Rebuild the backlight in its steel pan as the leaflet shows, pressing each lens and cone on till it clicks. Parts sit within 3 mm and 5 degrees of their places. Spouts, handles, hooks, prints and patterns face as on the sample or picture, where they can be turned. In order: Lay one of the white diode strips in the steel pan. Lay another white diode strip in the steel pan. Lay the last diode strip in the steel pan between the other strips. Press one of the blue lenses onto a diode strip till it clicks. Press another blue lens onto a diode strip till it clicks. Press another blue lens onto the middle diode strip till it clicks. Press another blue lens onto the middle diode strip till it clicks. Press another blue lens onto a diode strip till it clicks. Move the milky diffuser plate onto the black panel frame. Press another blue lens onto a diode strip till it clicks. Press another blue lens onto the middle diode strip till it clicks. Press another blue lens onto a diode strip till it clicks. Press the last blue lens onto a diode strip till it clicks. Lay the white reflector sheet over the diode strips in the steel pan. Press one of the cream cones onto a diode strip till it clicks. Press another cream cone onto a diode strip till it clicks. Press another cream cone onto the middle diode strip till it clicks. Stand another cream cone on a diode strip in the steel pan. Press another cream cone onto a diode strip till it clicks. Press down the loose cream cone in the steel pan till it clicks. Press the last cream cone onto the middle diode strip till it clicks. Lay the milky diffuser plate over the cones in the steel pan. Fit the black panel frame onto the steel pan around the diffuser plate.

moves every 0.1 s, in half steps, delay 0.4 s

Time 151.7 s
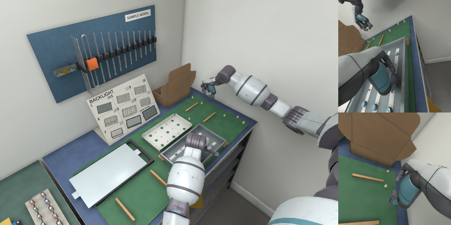C541 R569710537501600500457500590016t524533633i526583635m509554593e664676438 L546732426500600501466501406002t523458632i527428635m509444579e503704297

L500500500t500501500i500500499
Li500499500
L498498500t500502500
Lt500502500i500498500
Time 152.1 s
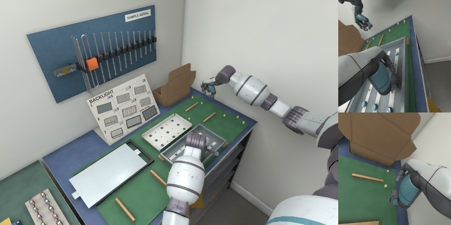C541 R569710538501600500457500590016t524533633i526583635m509554593e664676438 L546731426500600500466500406002t523458633i527429635m509444579e503704298

L500500500t500503500i500497500
Li499495500m500501506
Lt501501500m500500507
L500498500t501500501m500500507
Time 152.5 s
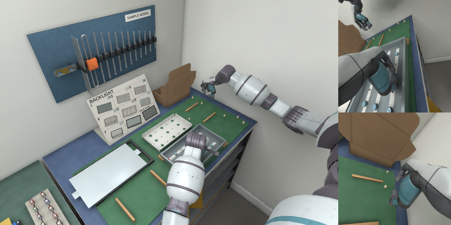C541 R569709538500600500457500590016t524533633i526583635m509554593e664676438 L546731426500600500466500406004t523460633i527428635m509444579e503704298

L500488500m500500507
L500472500m499501506
L500456500m499501505
L500446500
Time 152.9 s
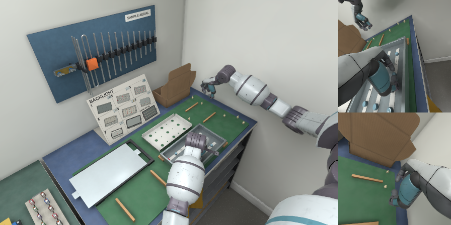C541 R569709538500600500457500590016t524533633i526583635m509554593e664676438 L546731426500600500466500406008t524462632i526423635m509445585e503704298

L502452500
L500468500
L500486498
hold
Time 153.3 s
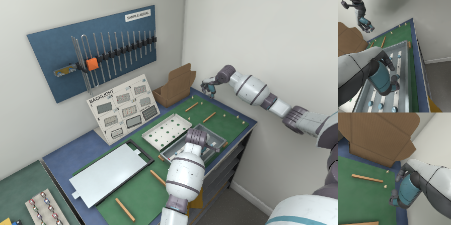C541 R569709538500600500457500590016t524533633i526583635m509554593e664676438 L546724426500600500466500406007t524462633i526422635m508446592e502702299

L500500500
hold
hold
hold
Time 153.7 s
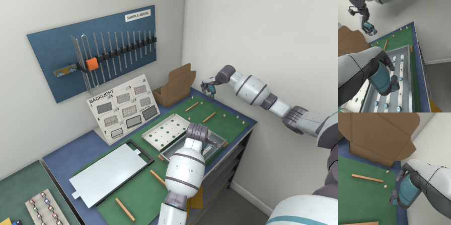C541 R569710538500600500457500590016t524533633i526583635m509554593e664676438 L546717426500600500466500406007t524462633i526422635m508446592e500700302

Lt500501501i500498502m500500501
Lt501509510i498488512m500501512
Lt501524519i498470519m498484540
Lt500540517i502458514m498449556
Lt499536509i504465505m498434546
Lt498527500i505483500m500448519
Lt497513498i503492499m500473502
Lm500485499
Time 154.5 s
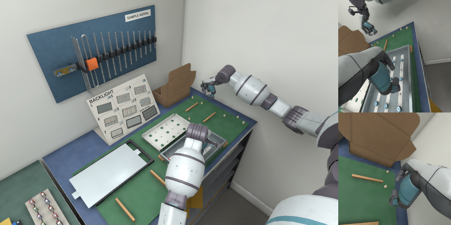C541 R569709538500600500457500590016t524533633i526583635m509554593e664676438 L546717426500600500466500406026t525472645i524407649m508446610e500700302

hold
Rt500500501i500502502
Rt501494509i499510512m499502509 Lm500499500
Rt501481518i500526519m498515539
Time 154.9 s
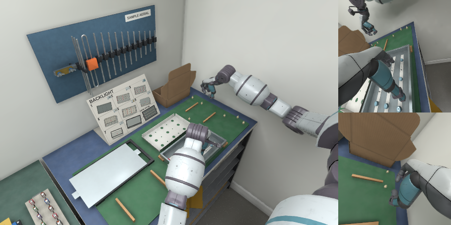C541 R569710538500600500457500590016t524533633i526583635m509554593e664676438 L546717426500600500466500406116t523512653i529372654m506378655e500700302

Rt500465518i502534516m497550557
Rt498466510i504529506m498564546
Rt498476501i505519499m499553520
Rt498489498i503509498
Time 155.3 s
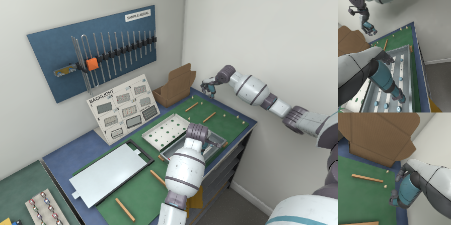C541 R569710538500600500457500590019t524531636i525587640m508554595e664676438 L546717426500600500466500406119t521513652i529372654m506370655e500700302

Rt498494499m500514500
Rm500509500
R499502498500498500500t499507501i500494501m500495500 L494498501t500493502i500503501m500503500
R493502494500492500500t500512501i500491501m500489500 L482490506500504500500t500489502i500507501m500507500
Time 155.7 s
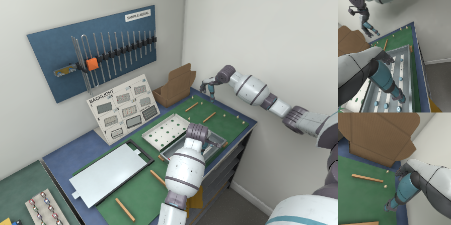C541 R569710538500600500457500590108t523493653i529626655m505615655e664676438 L546717426500600500466500406119t521513652i529372654m506370655e500700302

R486502488500484500500t500514501i500489501m500489500 L467486508500506500500t500487501i500509500m500509500
R480502481500474500500t500511500i500490500m500492500 L453488513500508500500t500489500i500509500m500510500
R477504476500468500500t500511500i500490500m500491500 L447496514500508498500t500492499i500509499m500511500
R475502475500466502500t500511500i500490500m500490500 L445498515500510498500t500492500i500510500m500511500
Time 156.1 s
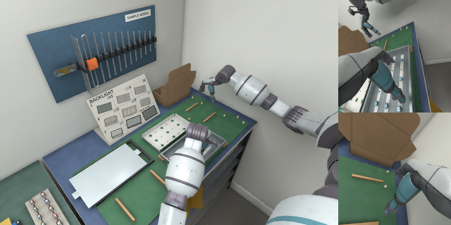C541 R569710537500600500457500590118t521489653i530628654m505627655e664676438 L546717426500600500466500406119t521512652i529373654m506370655e500700302

R475502475500466502500t500511500i500490500m500489500 L443500515500510500500t500491500i501510500m500511500
R473502475500466502500t500510500i500489500m500489500 L443500515500510500500t500489500i501510500m500511500
R473504475498466500500t500509500i500489500m500489500 L443500515500510500500t500490500i500510500m500511500
R473504475498466500500t500509500i500489500m500489500 L443500515500510500500t500491500i500511500m500511500
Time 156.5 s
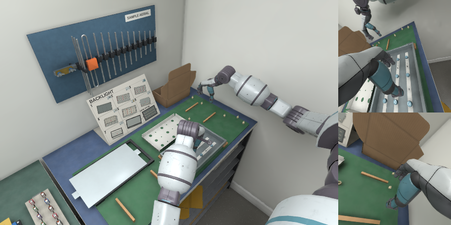C541 R565710534501600500441500581088t521505653i530613655m506613655e665675438 L537715429500600500461500408092t522497654i529385655m506383655e495696303

R473502477500466502500t500508500i500489500m500489500 L443500515500508500500t500491500i500511500m500510500
R475500475500466502500t500509500i500489500m500489500 L443500515500508500500t500491500i500511500m500510500
R475502475498466500500t500509500i500489500m500489500 L443500515502510500500t500491500i500511500m500511500
R475504475498466500500t500510500i500490500m500493500 L443500515501510502500t500491500i500511500m500511500
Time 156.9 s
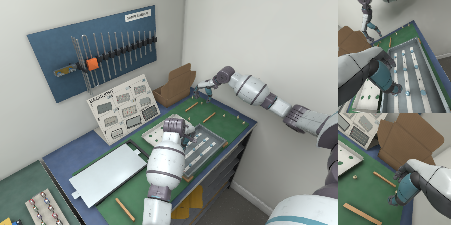C541 R559711528501600500422500563061t521518653i530600655m506599655e665674439 L524715432500600500453500412067t522485653i530399655m506397655e490691304

R473502475500466502500t500510500m500494500 L443502515500510502500t500490500i500506500m500511500
R475502477500466502500t500504500i500495500m500495500 L443500515500510500500t500490500i500506500m500505500
R475504475498466500500i500498500m500499500 L445500515500510500500t500496500m500504500
R473504475498464500500t500503499i500496499m500498499 L445500515500508500500i500502500m500501500
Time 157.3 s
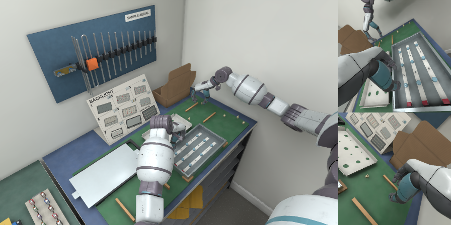C541 R554711523501600500409500541036t521529654i530585655m506585655e662674441 L512714435500600500447500415042t522474654i530413655m506411655e486687306

R473502477500466500500t500502500i500499500 L445498515500508500500t500496499i500504499m500504499
R475502477500466500500m500499500 L445502513500510500500t500498500i500501500m500501500
R473502475498466500500i500501500 L447502514500510502500
R475502475498466500500 L449502514500508502500i500499500
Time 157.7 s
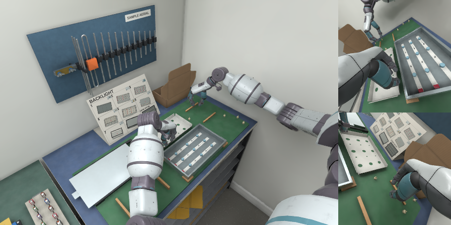C541 R548712517500600500401500516022t521536654i530578655m506578655e656673442 L499715438500600500441500420022t522463654i530421655m506420655e483682310

R475502475500466500500 L449502514500508500500
R473504475500466500500 L454506511500508500500
R473502475498466500500 L460506511502508500500
R473500475498466500500 L469510509
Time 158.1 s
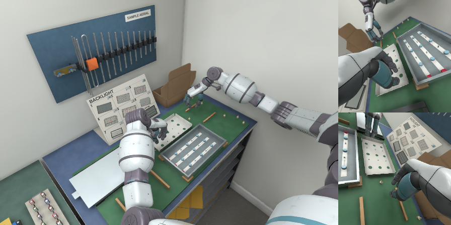C541 R542713512500600500401500489019t521538654i530577655m506578655e649672443 L487715441500600500435500424019t522462654i530423655m506423655e482677315

R475504475500466498500 L480510505500502502500
R475502475500466500500 L492506500
R475502477500468500500
R476506480500470500500
